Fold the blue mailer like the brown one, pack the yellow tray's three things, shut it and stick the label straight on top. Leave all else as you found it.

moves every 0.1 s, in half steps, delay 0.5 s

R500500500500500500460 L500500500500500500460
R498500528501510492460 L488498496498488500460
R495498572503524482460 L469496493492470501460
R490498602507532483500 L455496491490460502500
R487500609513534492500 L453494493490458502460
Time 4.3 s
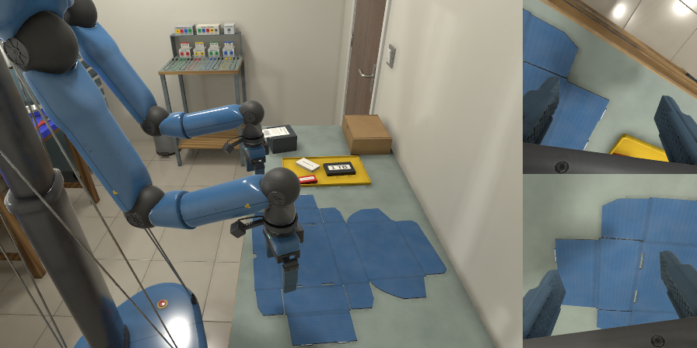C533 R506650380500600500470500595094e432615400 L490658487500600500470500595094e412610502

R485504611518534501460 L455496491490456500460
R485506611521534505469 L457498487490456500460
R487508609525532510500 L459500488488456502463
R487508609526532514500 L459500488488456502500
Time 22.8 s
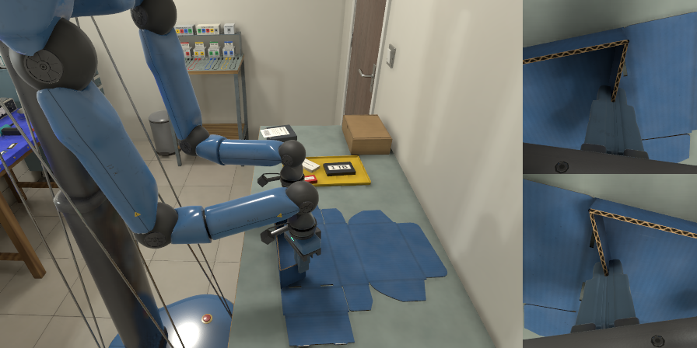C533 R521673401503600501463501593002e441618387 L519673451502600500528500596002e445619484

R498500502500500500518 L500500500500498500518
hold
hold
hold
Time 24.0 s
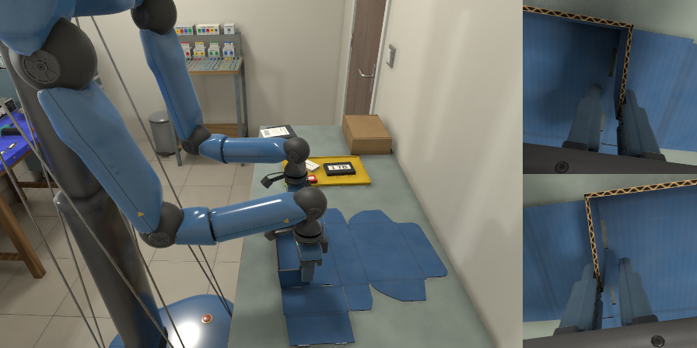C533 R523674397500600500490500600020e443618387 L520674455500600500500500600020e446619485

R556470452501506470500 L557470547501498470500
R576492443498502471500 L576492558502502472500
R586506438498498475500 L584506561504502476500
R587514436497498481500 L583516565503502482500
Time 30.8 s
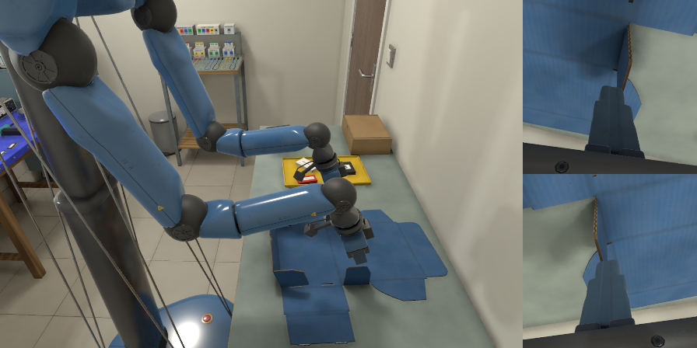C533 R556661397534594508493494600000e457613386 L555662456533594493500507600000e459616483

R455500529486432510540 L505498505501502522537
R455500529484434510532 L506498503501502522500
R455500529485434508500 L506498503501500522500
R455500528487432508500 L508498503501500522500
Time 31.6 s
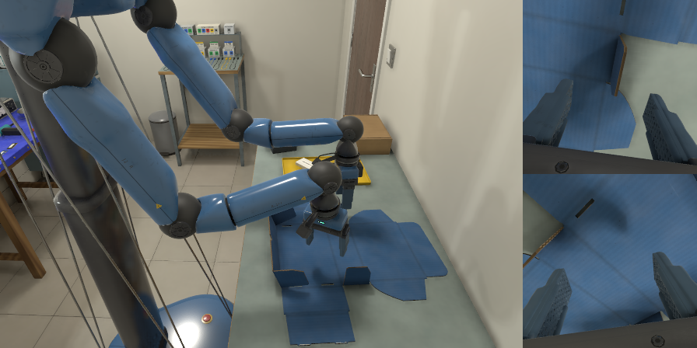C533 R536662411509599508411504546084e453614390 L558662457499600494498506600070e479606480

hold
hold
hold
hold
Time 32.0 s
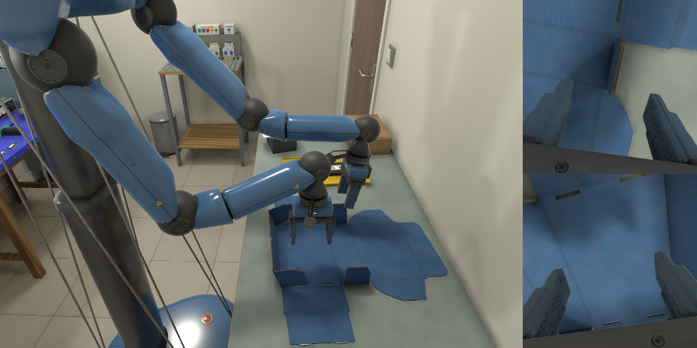C533 R527662416500600501400500500084e451615393 L559661458483598494497506600070e490597478

hold
L498498500
hold
hold
hold
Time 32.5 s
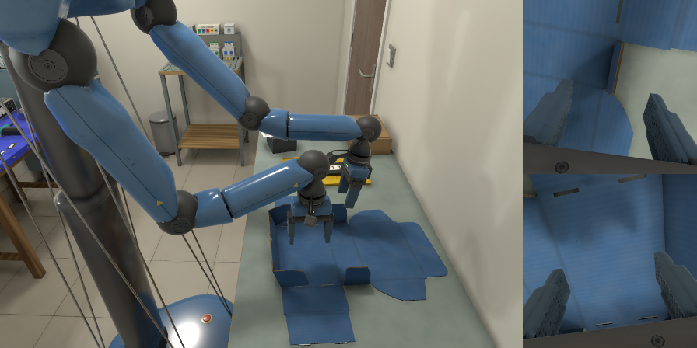C533 R526662416500600500400500498084e451615393 L559661458483598494497506600070e491596478

R498538500 L496522499500500500460
R498574500 L492546499500500500460
R498588500 L490554496500500500460
R500580500 L492548497
R498548500 L494528499
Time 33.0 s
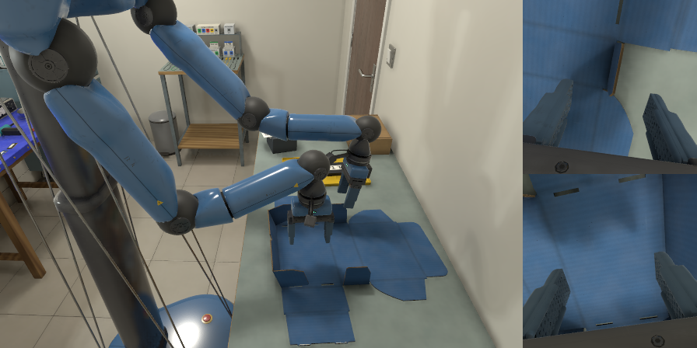C533 R526662416500600500400500498084e451615393 L559661458483598494497506600070e491596478

R498514500 L498508500500500500460
L498500500500500500460
L500498500500500500470
hold
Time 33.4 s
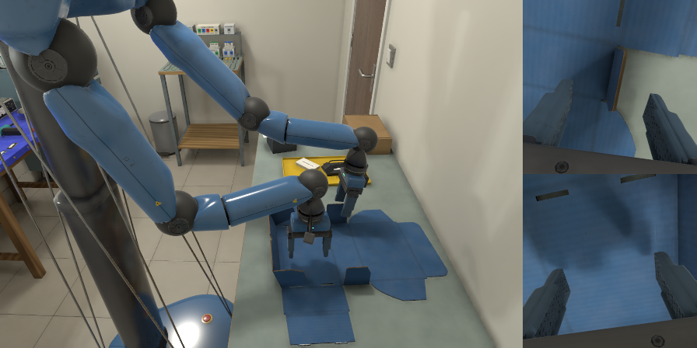C533 R526677416499600500400499498084e450615393 L557670458483598494497506600063e491596478

hold
L500500500
R500500500
hold
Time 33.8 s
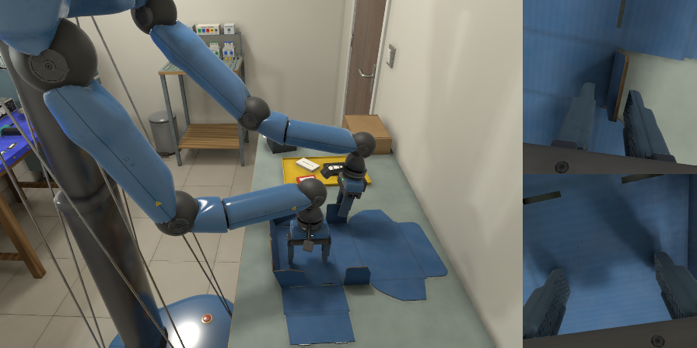C533 R526681416500600500400500498084e450615393 L557673457482598494497506600028e491596478

hold
R502518500
R502534500 L498500500500500498500
R500526500 L494498499500500486500
R500520500 L488494500500500474500
L484494502501500468500
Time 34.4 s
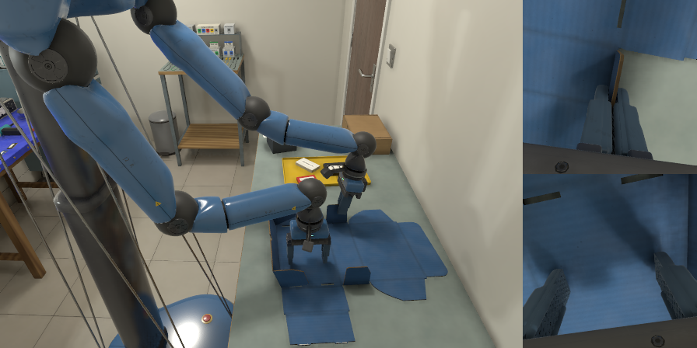C533 R526681416500600500400500498084e450615393 L557673457482598494497506600006e491596478

L482496501501500466500
L480498499501500466500
L478502499501500468500
L470504499500502472500
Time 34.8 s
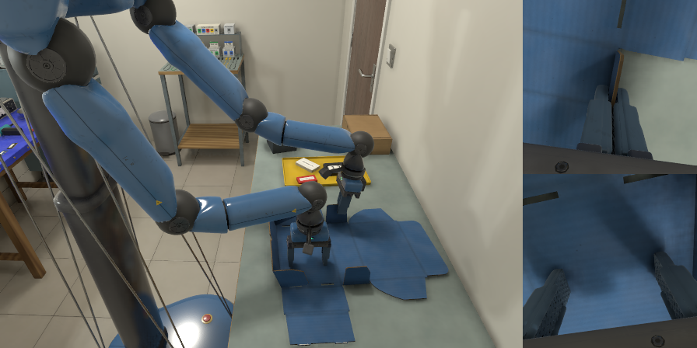C533 R526684416500600500400500498084e451615393 L556672457487599494498506600006e488599478

L462508500501502478500
L453518501504502488500
L449526500
L449536500504502503500
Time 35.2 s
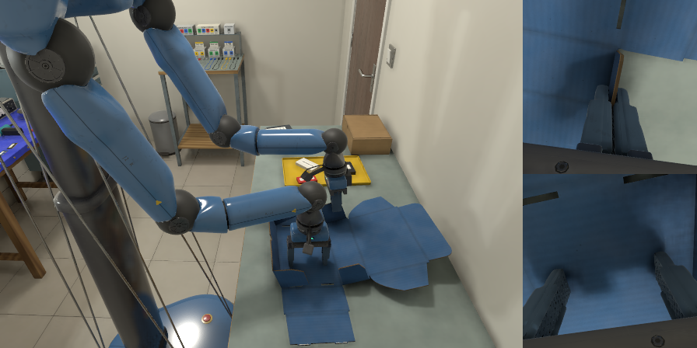C533 R526684416500600500400500498084e451615393 L553670457514599495499505600006e468612481

L449548500505504507500
L455560501505502507500
L461568502503502509500
L479564503503502509500
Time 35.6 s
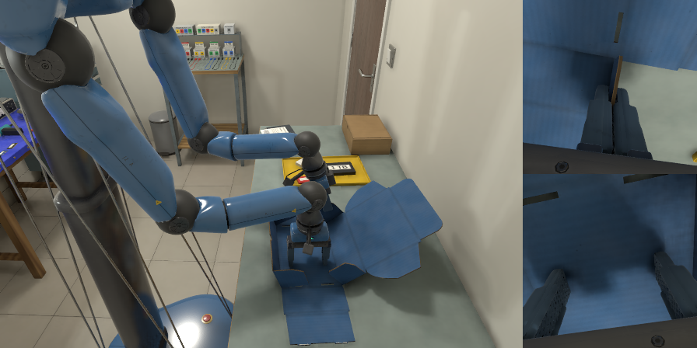C533 R526684416500600500400500498084e451615393 L545669457532595496501504600006e451618484

hold
hold
hold
R500474502
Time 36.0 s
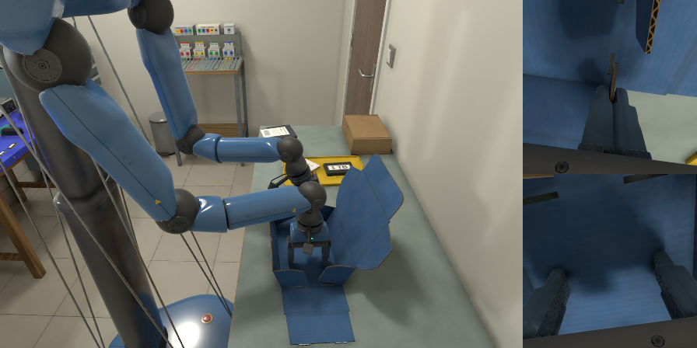C533 R526684416500600500400500498083e452614393 L535672457534594498502502600005e442619487

R500430500
R509402497
R502404486
R497434451501500504500
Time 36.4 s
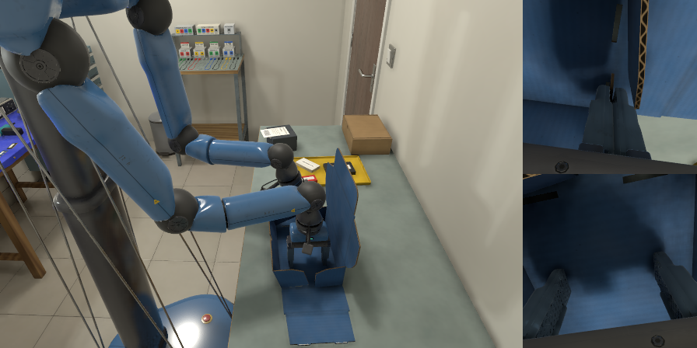C533 R526684416501600500400501498083e452614393 L529676457533594498503501600004e438620488

R494470418501500508500
R494500408499500508500
R494518418499500506500
R503528452499500504500
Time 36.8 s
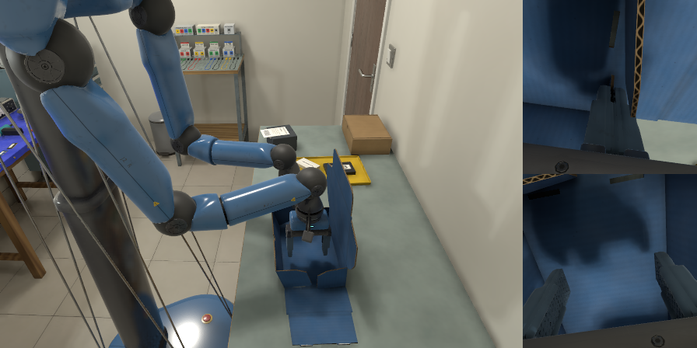C533 R526671416500600500400500498084e450615393 L531676457533594498503500600002e438620488

R517532484
R522530499
R522526501
R512526502
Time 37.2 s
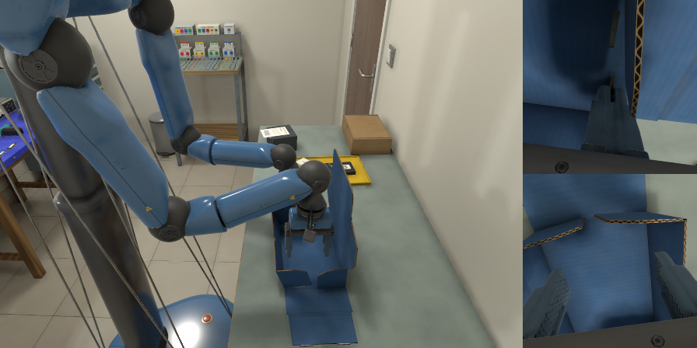C533 R523661401497600500400497498084e448616388 L531676457533594498503500600002e439620488

hold
hold
R506522501 L504514501499500504512
R508524501501500494500 L500502498500500502500
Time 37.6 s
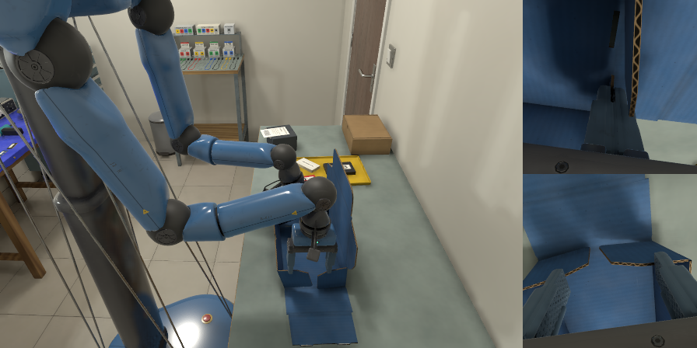C533 R525666395496600500400496498084e449616387 L531676457533594499503500600002e439620488

R510524502 L499500494
R510524502501500492500 L500494486
R506524501501500494500 L506460489500500500500
L506426499500500502500
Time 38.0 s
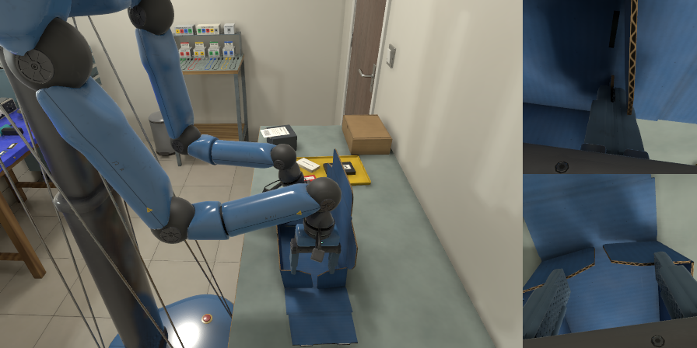C533 R526666395495600500400495498084e451615387 L531676457533594498503500600002e439620488

L484432522499498518500
L457462544501496535500
L439496555501494545500
L434520550503494545500
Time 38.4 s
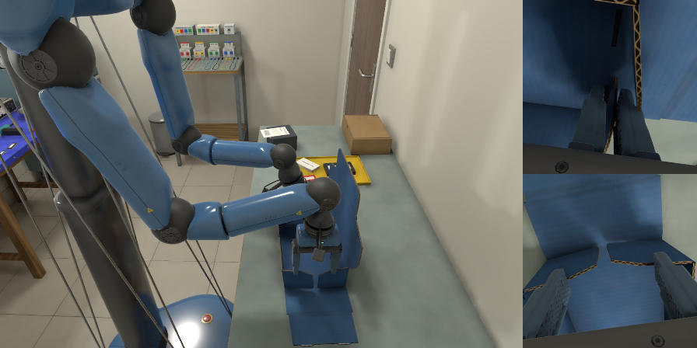C533 R527666395498600500400498498083e450616387 L531675456533594498504501600014e439620488

L458540510501496531500
L485550463
L495534424
L494512406
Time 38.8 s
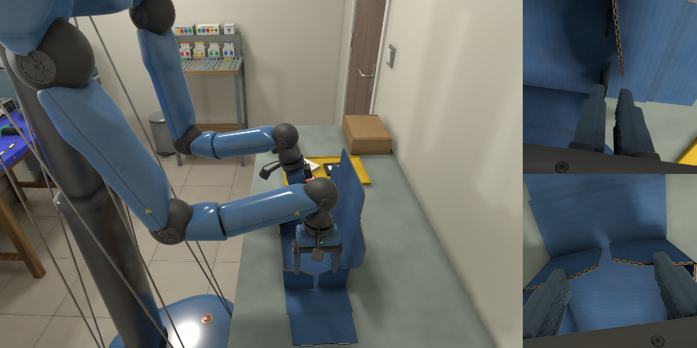C533 R528666395500600500400500498083e449616387 L526662460522598498502501600014e440620487

L487502399
L482502406
L488502444
L498498484
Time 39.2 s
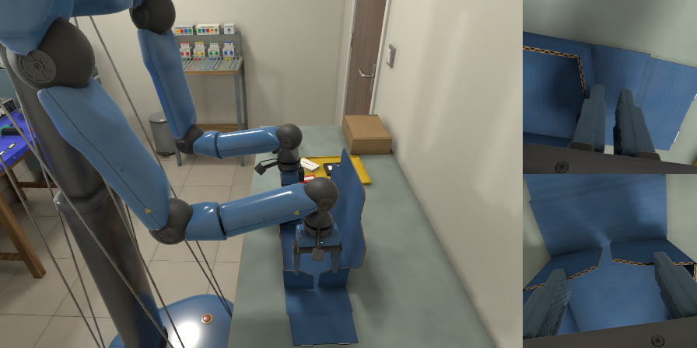C533 R528666395500600500400500498083e449616387 L516669462500600499499501600014e441620487

L512472524
L524448554
L530462580
L529490598
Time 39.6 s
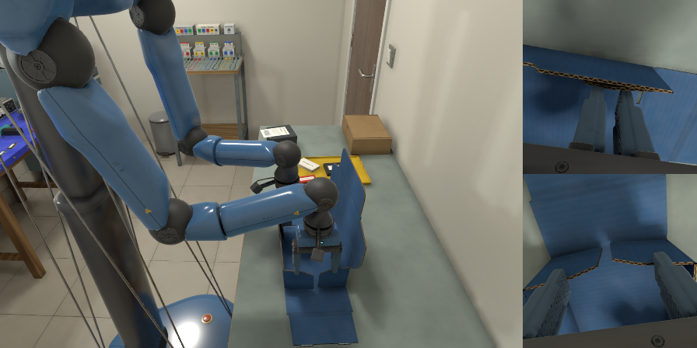C533 R528666395500600500400500497083e449616387 L513670442501600500499500600013e445619482

L531504604
L531506604
L529506604
L529506604
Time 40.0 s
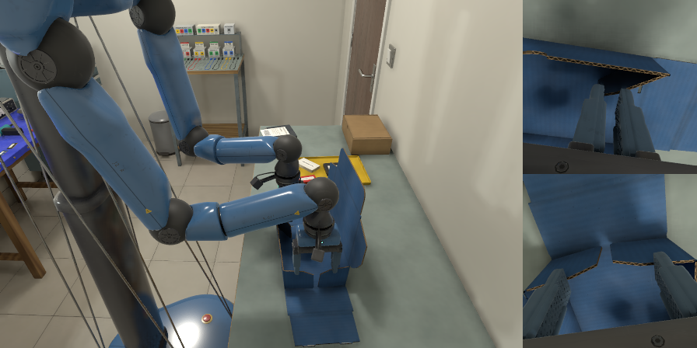C533 R528666395500600500400500497083e450616387 L514664445500600499499501600014e446619483

L531510604
L531518600
L525540587
L520560568
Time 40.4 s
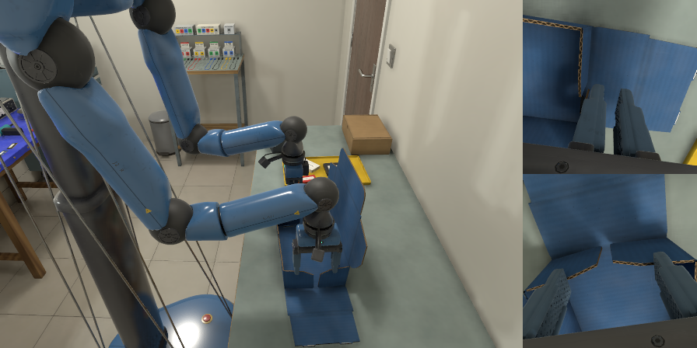C533 R528666395500600500400500497083e449616387 L520662467500600498499502600014e445619487

L514576543
L509580524
L505552509
L504520501502500500500
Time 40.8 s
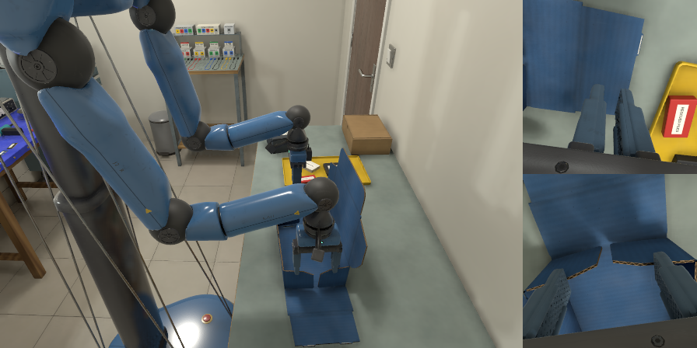C533 R528666395500600500400500497083e449616387 L525664489500600498499502600014e447619491

L502504498
hold
L504504499500500500486
L502512498
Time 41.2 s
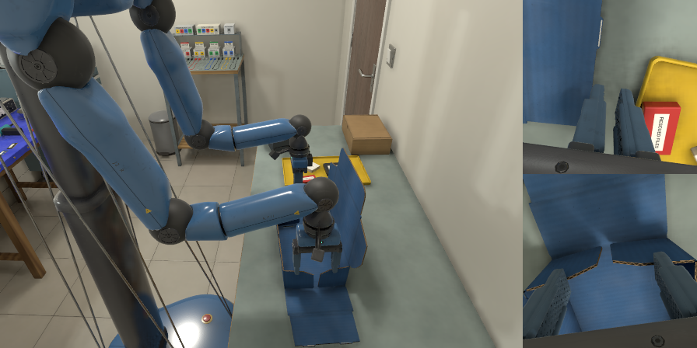C533 R528666395500600500400500497083e449616387 L527679500500600499499501600014e449619493

L500518498500498500500
L500518498
L503514494
L504508486
